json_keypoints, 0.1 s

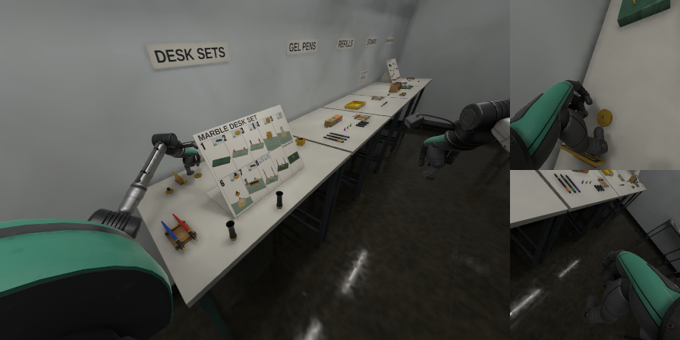R 727 -92 136, 0 0 -100, 100 9 0, 26, tips 16 19 107, 16 76 108, 6 43 75, -10 40 66, -22 39 60. L 497 676 36, -1 0 -100, -88 -48 1, 28, tips 16 -17 107, 16 -77 107, 6 -43 74, -10 -40 66, -21 -39 60. Base. Head 35 27. Camera 138 53 451, 66 51 -56, 57 -82 -8
{"right": {"points": [727.9, -91.5, 256.4, 704.4, -94.1, 136.5, 750.4, -90.0, 136.3], "thumb": [15.9, 18.5, 106.7], "index": [16.1, 76.0, 108.0], "middle": [6.2, 43.4, 74.6], "ring": [-10.0, 40.2, 66.0], "little": [-21.5, 39.3, 59.6]}, "left": {"points": [498.4, 676.0, 155.9, 475.8, 664.5, 36.2, 518.4, 687.5, 35.7], "thumb": [16.1, -16.7, 106.7], "index": [16.2, -77.0, 107.4], "middle": [6.3, -43.3, 73.8], "ring": [-10.0, -40.3, 65.9], "little": [-21.5, -39.1, 59.7]}, "base": [0.0, 0.0, 0.000], "head": [0.611, 0.475]}

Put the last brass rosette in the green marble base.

{"right": {"points": [727.7, -91.5, 256.5, 704.0, -94.1, 136.6, 750.5, -90.0, 136.4], "thumb": [16.0, 18.4, 106.8], "index": [15.8, 76.1, 108.0], "middle": [6.2, 43.1, 74.1], "ring": [-10.1, 40.3, 65.6], "little": [-21.3, 39.3, 59.7]}, "left": {"points": [498.3, 675.3, 152.4, 475.8, 663.8, 32.6, 518.5, 686.9, 32.2], "thumb": [16.2, -16.6, 106.2], "index": [16.3, -77.0, 107.3], "middle": [6.3, -43.3, 73.2], "ring": [-10.0, -40.3, 66.0], "little": [-20.6, -39.4, 59.2]}}
